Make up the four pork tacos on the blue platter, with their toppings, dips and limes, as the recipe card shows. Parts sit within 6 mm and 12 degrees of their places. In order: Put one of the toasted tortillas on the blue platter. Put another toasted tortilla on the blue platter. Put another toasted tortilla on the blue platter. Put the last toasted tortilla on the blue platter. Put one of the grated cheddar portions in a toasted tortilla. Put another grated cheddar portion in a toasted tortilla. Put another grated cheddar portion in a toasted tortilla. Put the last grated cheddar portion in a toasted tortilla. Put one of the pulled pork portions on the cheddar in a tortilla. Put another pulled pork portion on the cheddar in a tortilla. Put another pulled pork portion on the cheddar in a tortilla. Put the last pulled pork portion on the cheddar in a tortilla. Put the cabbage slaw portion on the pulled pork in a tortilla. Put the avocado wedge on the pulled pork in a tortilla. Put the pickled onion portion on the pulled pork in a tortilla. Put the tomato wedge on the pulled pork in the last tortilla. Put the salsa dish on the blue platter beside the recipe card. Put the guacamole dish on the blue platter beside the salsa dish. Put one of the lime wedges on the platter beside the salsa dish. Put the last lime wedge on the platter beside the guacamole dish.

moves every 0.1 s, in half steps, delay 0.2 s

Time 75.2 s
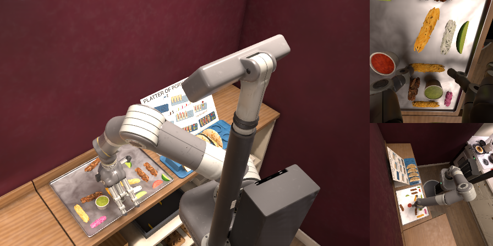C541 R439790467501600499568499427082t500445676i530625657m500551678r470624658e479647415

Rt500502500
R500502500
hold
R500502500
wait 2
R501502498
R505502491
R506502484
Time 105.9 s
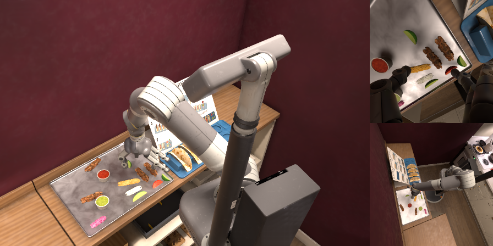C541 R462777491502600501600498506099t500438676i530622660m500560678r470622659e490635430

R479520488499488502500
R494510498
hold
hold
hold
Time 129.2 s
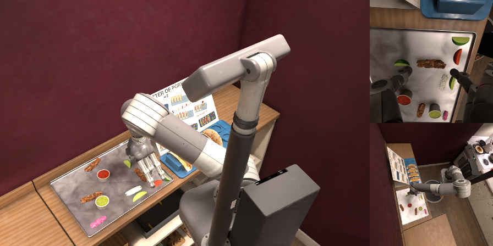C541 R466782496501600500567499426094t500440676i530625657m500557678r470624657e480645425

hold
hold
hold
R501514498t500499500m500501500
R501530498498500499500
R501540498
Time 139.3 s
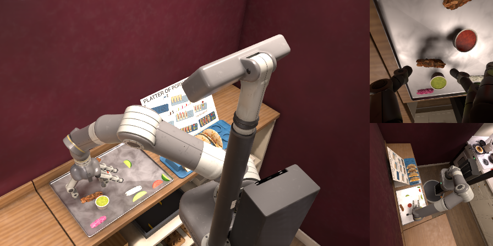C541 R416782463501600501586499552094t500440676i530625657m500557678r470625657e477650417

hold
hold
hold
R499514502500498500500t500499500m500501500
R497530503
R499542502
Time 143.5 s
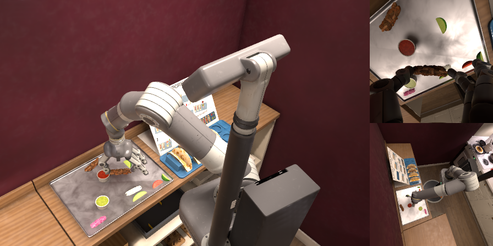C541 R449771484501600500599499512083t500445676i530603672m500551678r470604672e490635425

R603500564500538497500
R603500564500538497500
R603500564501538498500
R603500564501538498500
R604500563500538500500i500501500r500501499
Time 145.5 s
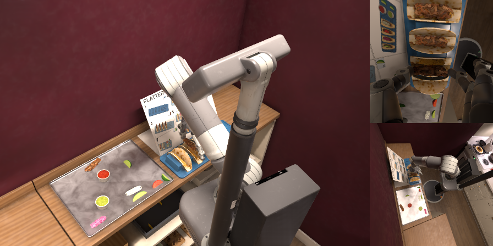C541 R522774530501600499568499426083t500445676i530605671m500551678r470605671e500638462

R499546502
R500548500503502500500
R501536498
R501522498500500500500
R500510500
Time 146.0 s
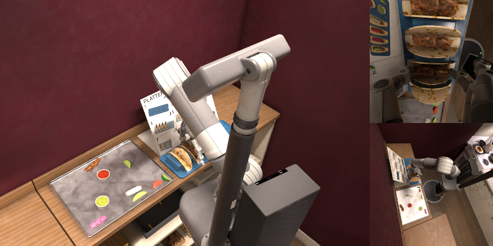C541 R522784530501600499567499426083t500445676i530605671m500551678r470605671e497642467

hold
hold
Rt500503500m500495500
Rt500501500m500498500
Rt500499500m500501500
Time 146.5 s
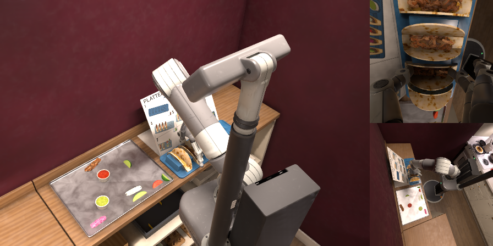C541 R522787530501600499567499426083t500445676i530605671m500551678r470605671e497644469

Rt500498500m500502500
Rt500496500m500503500
Rt500496500m500504500
Rt500496500
Rt500498500i500508495m500503500r500508495
R500498500i500513491r500512493
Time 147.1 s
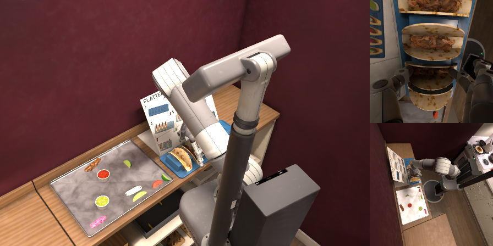C541 R522787530501600499567499426089t500442676i530605671m500554678r470605671e497644469

R500490500i500514490r500512492
R500480500i500511491r500511492
R500474500i500508493r500509493
R500476500
R500486500r500504497
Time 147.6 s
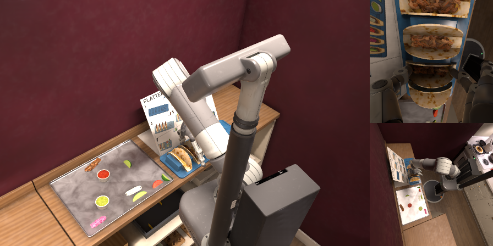C541 R522784530501600499567499426094t500440676i530619662m500557678r470617663e497643467

Ri500502499
hold
hold
R500482500t500508500m500492500
R498464499500496500500t500512500m500488500
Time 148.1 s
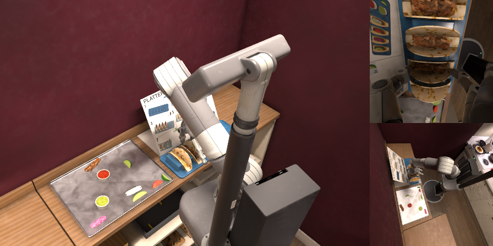C541 R522781530501600499567499426094t500440676i530625657m500557678r470625657e498641466

R488456490500482500500
R475458477499464502500t500510500m500488500
R457472461499440502500t500511500m500488500
R444490448497420503500t500511500m500488500
R438498443496410502500t500512500m500488500
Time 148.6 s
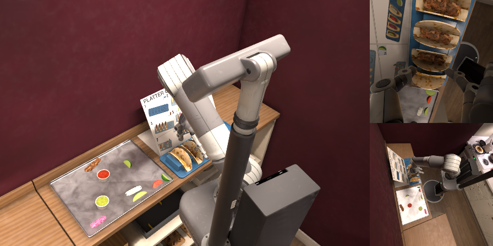C541 R518772526500600499581500441068t500452676i530625657m500543678r470625657e501635459

R436500442496406502500t500512500m500494500
R435500441496404502500t500511500m500494500
R435500441494406501500t500506500m500495500
R435500441494408501500t500502499m500496499
R433500442494406501500t500504499i500496503m500492498r500497502
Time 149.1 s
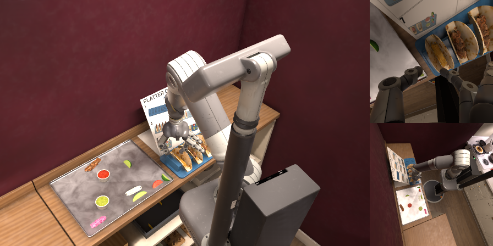C541 R501771510501600497597500526039t500468676i530625657m500530678r470625657e508626451

R434500445496406499500t500502500i500500499m500499500r500500499
R431500451497408497500i500501499r500501499
R428500461495408496500
R426500473495406496500e478512492
R423500486497406497500e474516497
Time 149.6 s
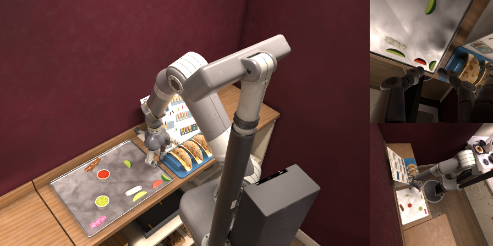C541 R482771496507600496539501592032t500471676i530624657m500526678r470624657e509625445

R420500496498406496500
R417500509498406496500
R416500516500408497500
R415500521501408498500
R417500519503406497500
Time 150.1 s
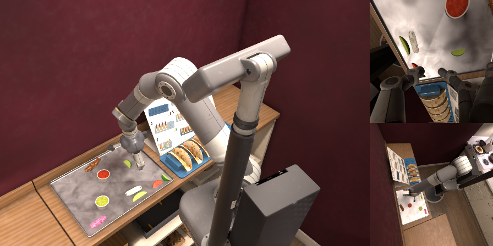C541 R460771494512599503451504587032t500471676i530625657m500527678r470625657e501629446

R417500519503406497500
R415500521504406498500
R417498522504406498500
R418498520504406501500
R418500520504406501500
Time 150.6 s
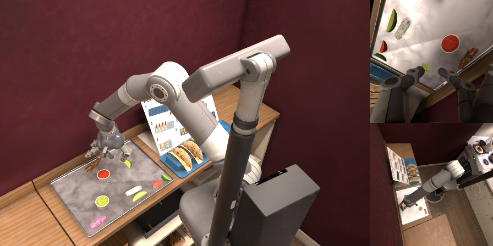C541 R439771500509599513403505523032t500471676i530625657m500527678r470625657e495636451

R418502520504406501500
R420504522504408501500
R425510521505414504500
R443524515503434505500
R463538511502456504500
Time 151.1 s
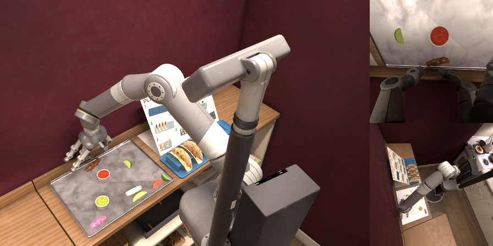C541 R414772506493598518427507432033t500471676i530625657m500527678r470625657e492644461

R481544505500478503500
R494540501
R501522498
R503506500
hold
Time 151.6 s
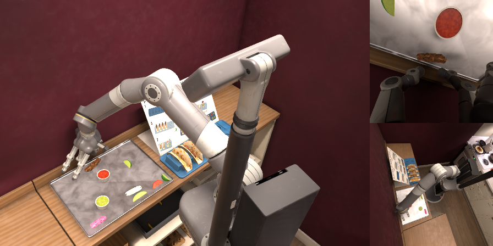C541 R406781508487598516449507414033t500471676i530625657m500527678r470625657e489653469

R502500501500500500500
hold
hold
R500516500
R500532500
R500534500
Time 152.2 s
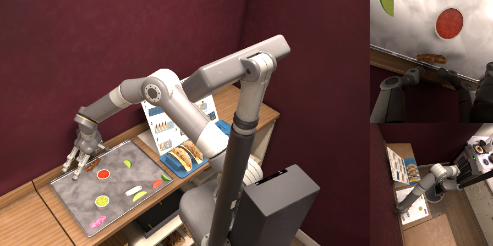C541 R407782508486598516449507414033t500471676i530625657m500527678r470625657e489653469

R500524500
R500510500
hold
hold
R515504489m500502501
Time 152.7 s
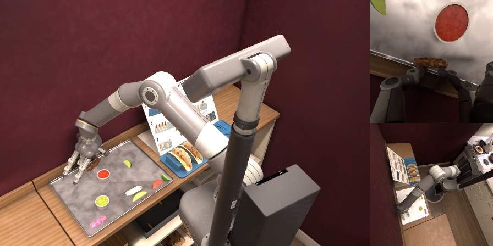C541 R406788508486598516449507414032t500471676i530625657m500526678r470625657e487657470

R526504478
R533504470m500503501
R529504472
R518504484m500504501
R508504494
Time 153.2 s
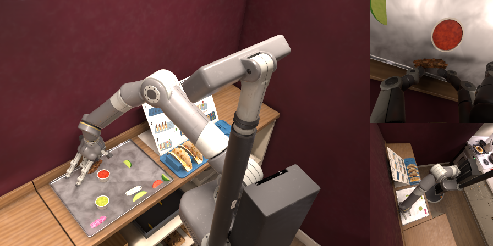C541 R410788504486598516449507414031t500471676i530625657m500525677r470625657e488653468

hold
Rm500504502
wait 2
R501492498498500499500t500492500m500514502
R502478501495498496500t500483500m500525501
R503470505488494490500t500476500m500529499e510504519
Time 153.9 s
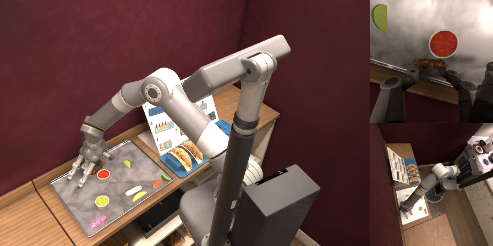C541 R412788502486598516449507414032t500471676i530625657m500526678r470625657e489651467

R504472508480492483500t500474499m500523498
R502484507478492482500m500513499
R503494505483494486500m500505500
R503498503491496492500t500494500m500501500
hold
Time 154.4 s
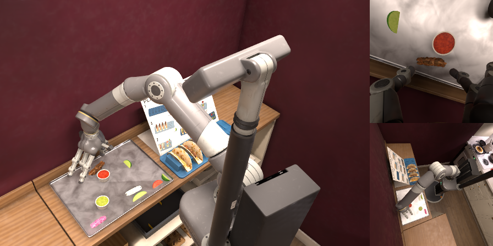C541 R413782503494600505453502412085t500448676i530625657m500556678r470625657e491654473

hold
hold
hold
R500514500500504497500
R500530497500508497500
R498544499
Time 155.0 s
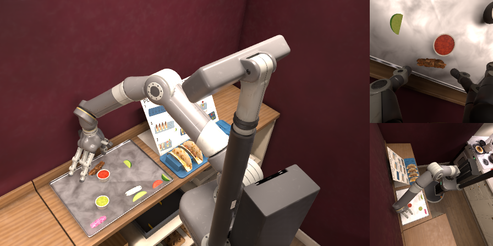C541 R414782503499600499456499410096t500439676i530625657m500558678r470625657e491656474

R500546500500504500500
R503536500
R500522500
R500510500
hold
